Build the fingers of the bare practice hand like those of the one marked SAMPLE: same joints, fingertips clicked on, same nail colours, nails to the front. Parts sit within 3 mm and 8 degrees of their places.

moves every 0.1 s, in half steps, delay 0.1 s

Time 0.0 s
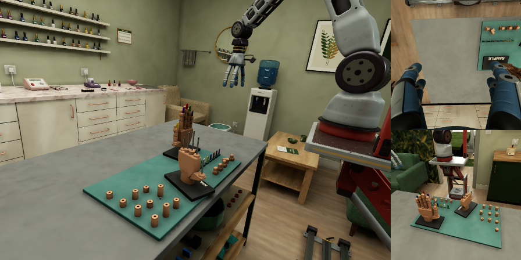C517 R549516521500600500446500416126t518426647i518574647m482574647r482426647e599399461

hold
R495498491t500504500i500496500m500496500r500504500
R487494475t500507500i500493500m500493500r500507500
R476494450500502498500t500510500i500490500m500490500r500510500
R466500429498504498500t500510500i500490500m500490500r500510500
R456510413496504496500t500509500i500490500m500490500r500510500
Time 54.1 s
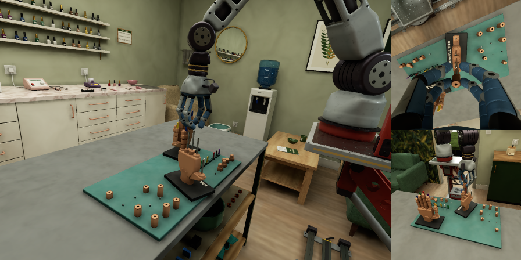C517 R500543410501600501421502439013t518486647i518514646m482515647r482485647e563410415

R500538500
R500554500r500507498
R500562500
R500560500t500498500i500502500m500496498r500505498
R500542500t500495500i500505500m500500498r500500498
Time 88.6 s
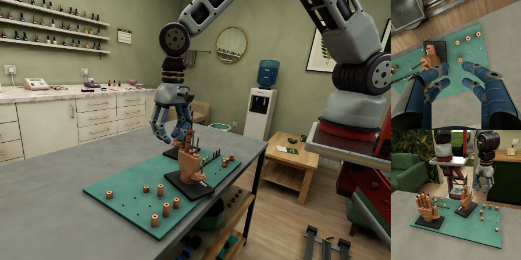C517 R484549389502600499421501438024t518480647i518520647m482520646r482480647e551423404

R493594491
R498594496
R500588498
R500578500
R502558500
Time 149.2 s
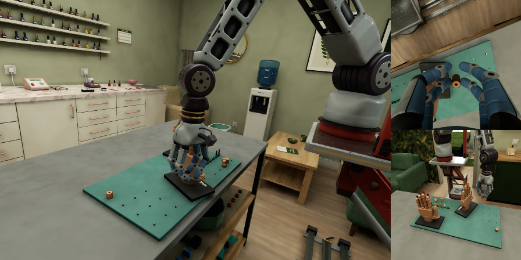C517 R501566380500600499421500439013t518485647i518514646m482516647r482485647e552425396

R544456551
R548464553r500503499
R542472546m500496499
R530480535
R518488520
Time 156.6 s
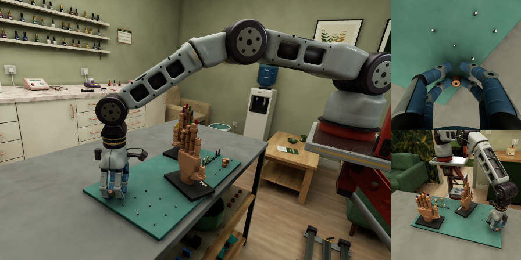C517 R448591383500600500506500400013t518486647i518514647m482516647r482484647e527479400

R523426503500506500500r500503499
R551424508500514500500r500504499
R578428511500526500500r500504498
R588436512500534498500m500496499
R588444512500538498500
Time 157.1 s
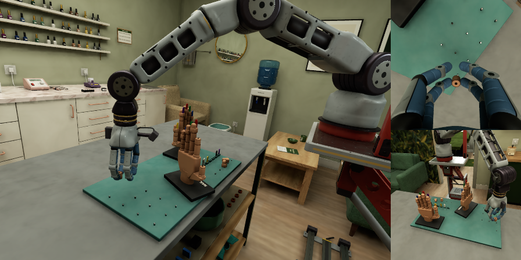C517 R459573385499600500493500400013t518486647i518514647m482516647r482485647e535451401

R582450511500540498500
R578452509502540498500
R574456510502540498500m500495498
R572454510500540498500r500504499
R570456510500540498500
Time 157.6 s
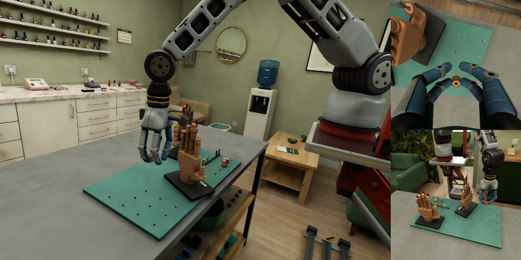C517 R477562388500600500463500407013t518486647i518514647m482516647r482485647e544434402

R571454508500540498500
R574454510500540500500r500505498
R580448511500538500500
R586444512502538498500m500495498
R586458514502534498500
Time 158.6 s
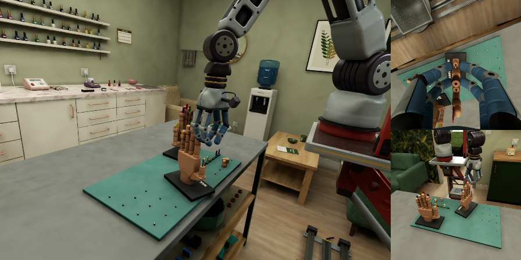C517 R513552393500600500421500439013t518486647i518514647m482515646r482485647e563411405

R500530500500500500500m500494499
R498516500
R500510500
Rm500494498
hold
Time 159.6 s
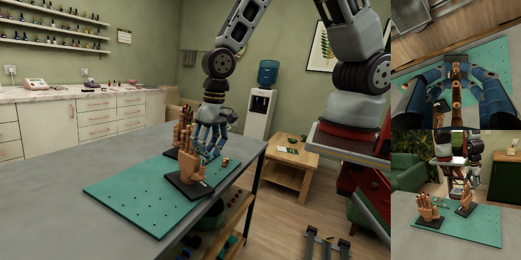C517 R513558393500600500421500439013t518486647i518514647m482515647r482485647e560414404

hold
R500502500
R502510498
R502520496m500493498
R502522496
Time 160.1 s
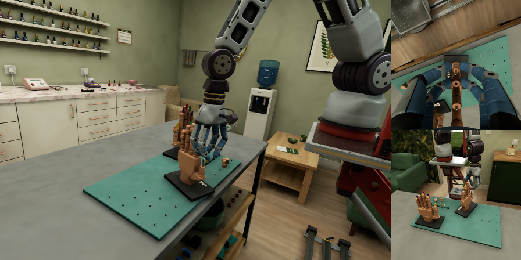C517 R513560393500600500421500439013t518486647i518514647m482515646r482485647e559415404

R500522498
R500528500
R500534500t500498500i500502500m500494498r500505497
R500528500t500495500i500505500m500498498r500501497
R500516500t500492500i500508500m500503498r500496498
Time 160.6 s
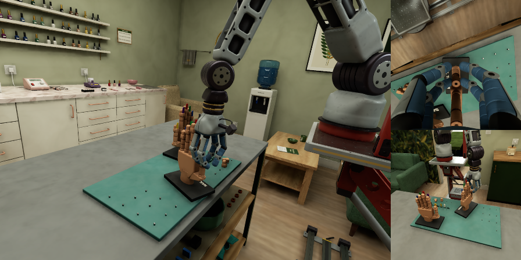C517 R513567393500600500421500439017t518484647i518516647m482515646r482485646e555420403

Ri500507500m500505498r500495498
Rm500506499r500495499
Rm500506501r500495501
Rm500504502r500496502
hold
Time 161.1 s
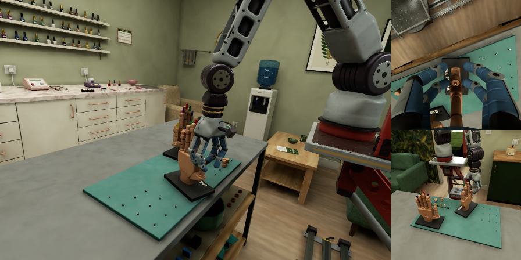C517 R513568393500600500421500439030t518477647i518523647m482521645r482479645e554420403

R500490500
R500472500
R502446504
R503422508
R508406519498506500500t500504500i500497500m500497500r500503500
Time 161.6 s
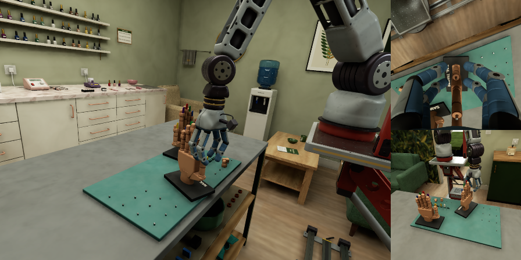C517 R513558393500600500421500439030t518477647i518523647m482523646r482477646e560414405

R516402534496516500500t500505500i500495500m500495500r500504500
R524420550494526501500t500505500r500504500
R527454555492534501500t500503500i500496500m500496500r500504500
R525486558492540501500t500502499i500497499m500497499
R523504556492540501500t500506498i500492497m500492497r500508498
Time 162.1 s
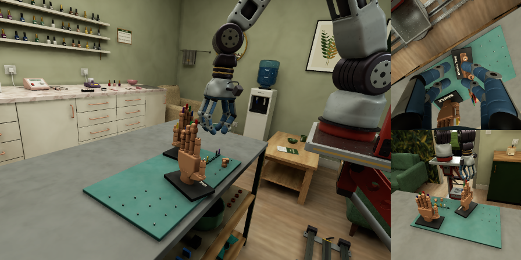C517 R518542403498600495410496456019t518483647i518518647m482518646r482481646e573403412

R522516552492540503500t500501500i500499500m500499500r500502500
R522522550492540503500t500501500i500497500m500498500r500503499
R520526548492540503500t500497501i500503502m500503502r500498501
R518528548494540501500i500502501
R520530548494540501500
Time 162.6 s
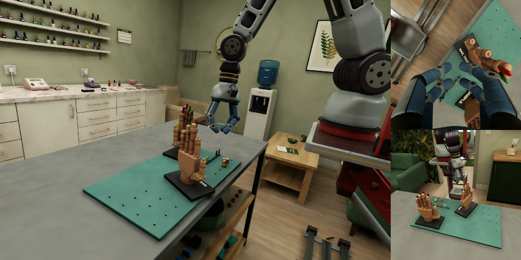C517 R523547416494599489401493490015t518485646i518515646m482515646r482485646e574402421

R520530548494540501500
R520534550494540503500
R522536552494540503500
R522540554494538503500
R522544552494536503500
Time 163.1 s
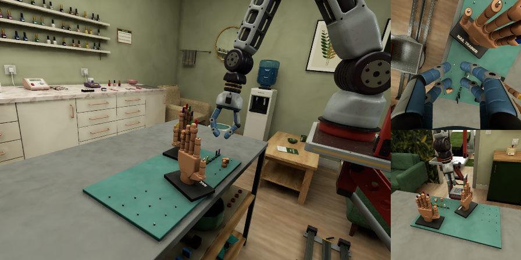C517 R528556431487598486405492529017t518484646i518516647m482516647r482484646e570406433

R520548550496532502500
R519548542500526500500
R516548534502520500500
R514548531504516500500
R514550531504514500500
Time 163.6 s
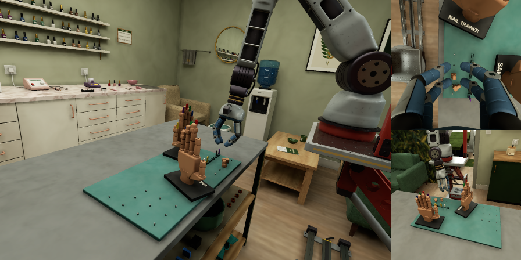C517 R532567440484598488413492548017t518484646i518516647m482516647r482484646e564412441

R511554525506508499500
R508558519506504499500
R506552513506502499500
R503540510
R502524504
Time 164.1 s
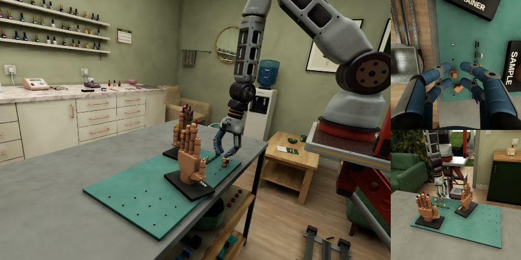C517 R535581446484598493415490552017t518484646i518516647m482516647r482484646e553425448

R500514502
R500506500
hold
R500502498
hold
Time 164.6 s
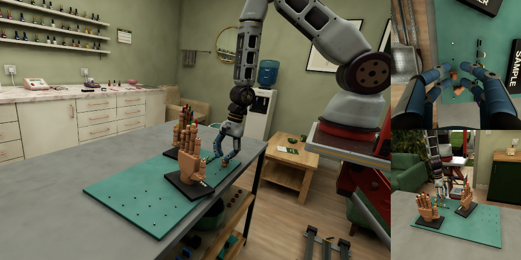C517 R535584446484598493415490552017t518484646i518516647m482516647r482484646e551427448

hold
hold
R500520500502502500500
R498536498t500501500i500498500m500498500r500501500
R498536498500502500500t500504500i500495500m500495500r500504500
R500520498
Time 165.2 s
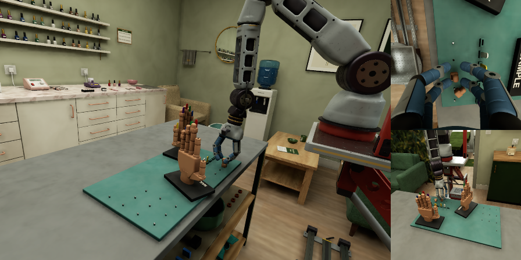C517 R535588446484599494416490553016t518484646i518516647m482516647r482484646e548432449

R500508500t500504500i500495500m500495500r500504500
Rt500504501i500495500m500499500r500499501
Rt500504500i500495500
Rt500505500i500495500m500499499
Rt500506500i500495500
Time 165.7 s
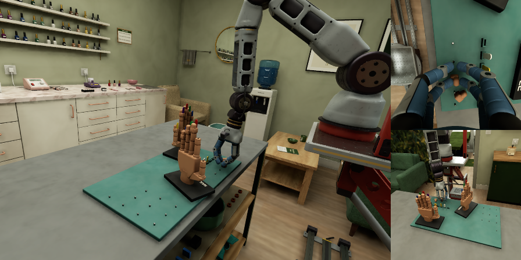C517 R535589446484599494416489553003t518490647i518509647m482514647r482487646e547433449

Rt500501500i500498499m500495499r500502500
Rt500503498i500494497m500491497r500506498
Rt500501498i500495497m500493498r500504499
Ri500496498
R500498500t500502499r500504499
R500494500
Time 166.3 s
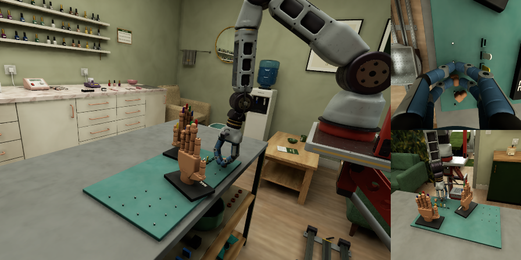C517 R535589446484599494416489553000t518492646i518505646m482513647r482487646e547433449

R502486500
R500476498
R495458489500496500500
R489444475498490502500
R485438459496480502500
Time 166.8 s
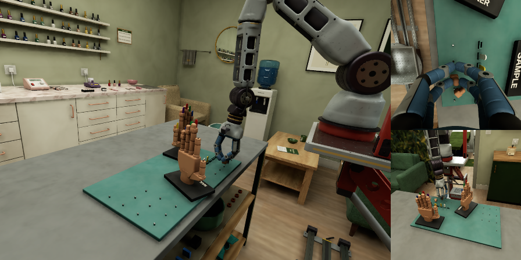C517 R534583444484598494415489552000t518492646i518506646m482513647r482487646e550428447

R482446448494470503500
R479456444496464502500
R482464446496462500500
R482468450498460500500
R485470453498460500500
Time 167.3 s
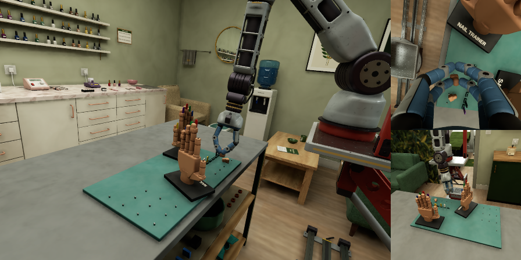C517 R530571431485598486404489527000t518492646i518505646m482513647r482487646e557417437

R485472455500460502500
R485472457500460502500
R485472455500460500500
R487472457500462500500
R487474457502462500500
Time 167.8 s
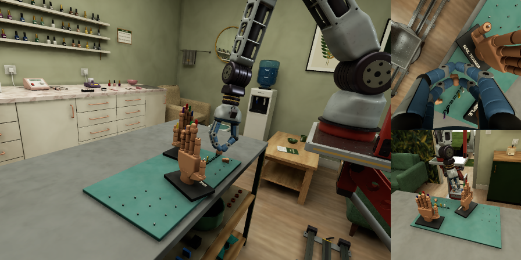C517 R526563418490598482401488490000t518492646i518506646m482513647r482487646e562412427

R485472459502460500500
R483472458502460500500
R483470456502460500500
R482468450502462500500
R480468448502462500500
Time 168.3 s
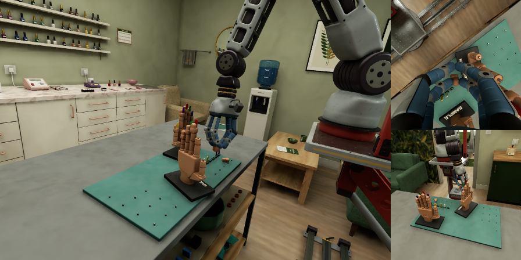C517 R522555407497598482411489457000t518492646i518506646m482513647r482487646e565408419

R477476444502466500500
R475488444502472500500
R481504458500482500500
R489518477
R497520492
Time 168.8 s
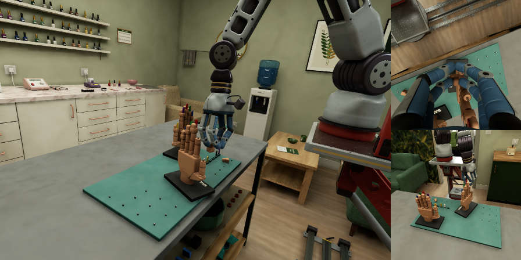C517 R517554396500599483421490439000t518492646i518506646m482513647r482487646e564410412

R500514496
R500506500
R500504500
hold
hold
hold
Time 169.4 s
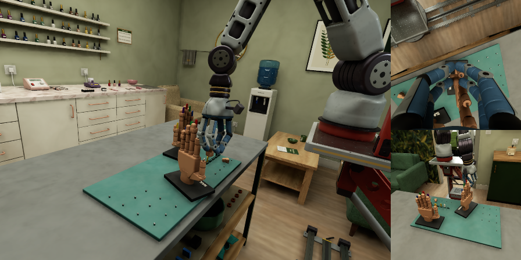C517 R517556395500598483421490439000t518492646i518506646m482513647r482487646e563411412

R491502495
R485504492502502502500
R481504488502502504500
R482504488
R485504492500500502500
R491502495
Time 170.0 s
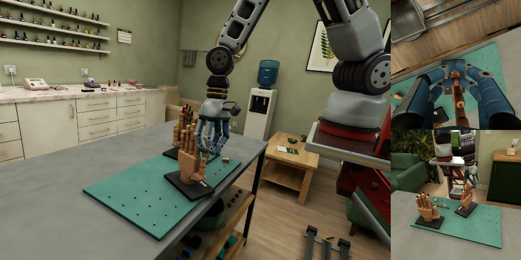C517 R514557393499599484421489440000t518492646i518506646m482513647r482487646e561413410

R496504498
R498508500
R500510500
R500508500
hold
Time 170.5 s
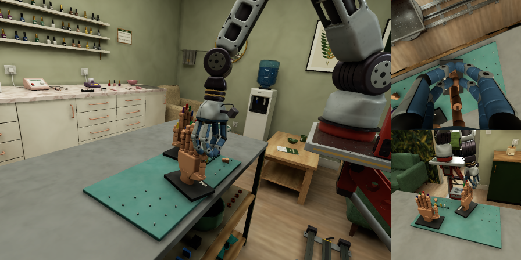C517 R513558393498599484421489440000t518492646i518506646m482513647r482487646e560414410

hold
hold
R500508498
R498514498
R498516498
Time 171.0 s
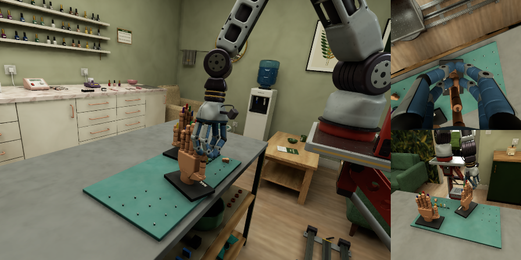C517 R513558393498599484421489440000t518492646i518506646m482513647r482487646e560414410

R500518498
R502520498
R502524498
R502526498
R502526498
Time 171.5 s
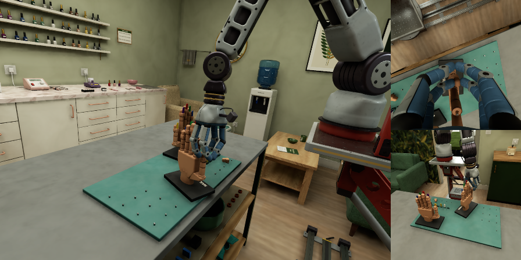C517 R512560392497599485421488440000t518492646i518506646m482515647r482490643e558415409

R502530496
R500530496
R498528496
R496524496m500491497r500500505
R496512496
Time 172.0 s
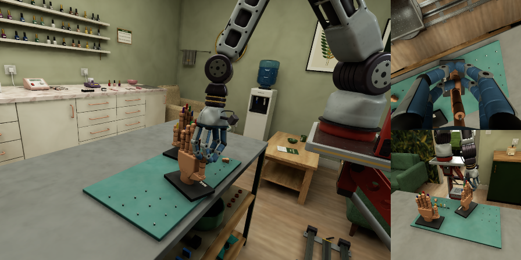C517 R513562393497599485421489440000t518492646i518506646m482516648r482491640e558416409

R496500498
R498494498
R498492500
R500496500
R500498500
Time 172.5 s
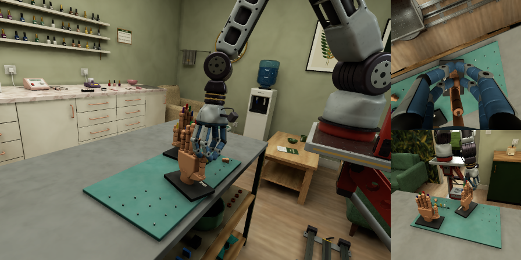C517 R513560393498599484421489440000t518492646i518506646m482514647r482488645e559415409

hold
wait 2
R500498500
R500492500t500502499
R500486500t500500499i500499499m500494498r500502500
R500480500t500497500i500504500m500497499r500501500
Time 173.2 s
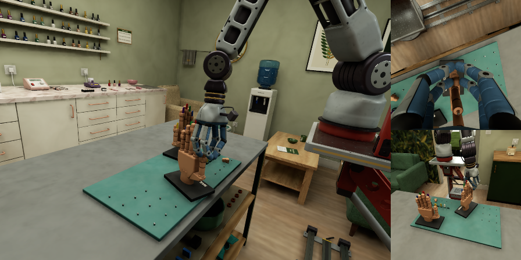C517 R513559393498599484421489440000t518492646i518506646m482512647r482487646e559414410

R500468500t500496500i500507500m500501500
R500456502t500496501i500506501r500500501
R501434508500502500500
R500418518500506500500
R504416538496516498500
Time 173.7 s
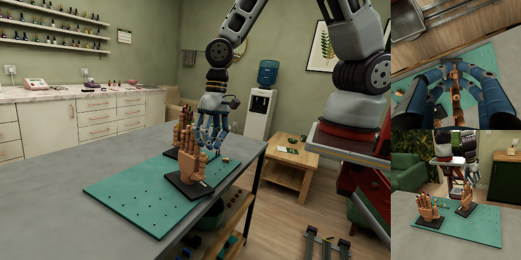C517 R513547394498599484420488441008t518488647i518512647m482512646r482488647e569406412

R506432556494528497500r500500499
R507462564493536495500
R505488562493538495500
R505510558491538495500
R504518554492540497500
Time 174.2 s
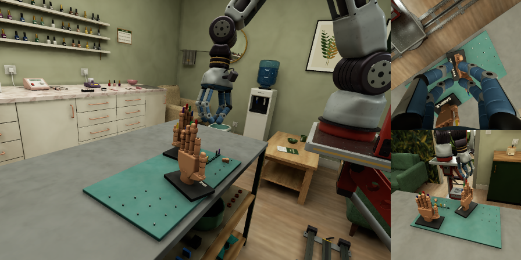C517 R514536406496598480409488461009t518487647i518512647m482513646r482488646e576401420

R504526552493540495500
R504528552493540495500
R504530552493540495500
R504530550494540497500
R502532552494540497500
